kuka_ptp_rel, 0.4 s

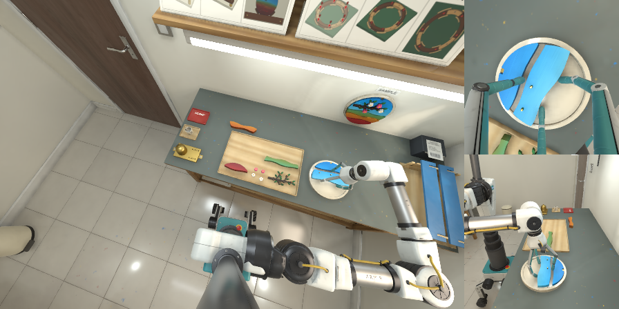R joints 97 93 -91 104 -92 82 20, 448 -498 29, 11 -1 -99, -98 16 -11, 83, tips 0 -48 199, 42 24 199, -41 24 200. Torso joints 248. Base. Camera 145 -1 945, 35 7 -93, 18 -98 -1

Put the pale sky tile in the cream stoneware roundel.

PTP_REL {A1 -0.22, A2 -0.83, A3 0.28, A4 -0.71, A5 -0.44, A6 -0.49, A7 0.37}
GRIP(87.9)
SET_thumb({thumb_x 0.0, thumb_y -1.0, thumb_z 0.5})
